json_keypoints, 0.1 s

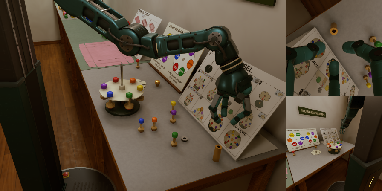R 638 -294 1038, 0 0 -100, -76 65 1, 33, tips 0 -26 152, 21 12 152, -21 12 152. Base. Camera 365 -895 1451, 3 87 -49, 100 -2 2
{"arm": {"points": [638.5, -294.7, 1158.0, 658.3, -311.4, 1037.9, 617.8, -277.1, 1038.2], "thumb": [0.0, -25.5, 152.2], "index": [21.2, 12.2, 152.5], "middle": [-21.3, 12.3, 152.3]}, "base": [0.0, 0.0, 0.000]}

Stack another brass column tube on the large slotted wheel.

{"arm": {"points": [638.5, -294.8, 1136.9, 658.5, -311.6, 1016.8, 617.8, -277.1, 1017.0], "thumb": [0.0, -24.7, 152.4], "index": [21.2, 12.1, 152.6], "middle": [-21.0, 12.0, 152.4]}, "base": [-0.3, 0.0, 0.000]}
